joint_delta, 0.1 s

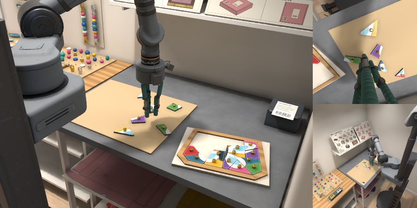R joints -39 72 52 117 -3 12 122, 458 -76 73, 1 0 -100, -39 92 -1, 24. Torso joints 862. Base. Camera -350 -589 666, 74 45 -50, 52 -85 1

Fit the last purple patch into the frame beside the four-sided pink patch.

R460480508507538488513500
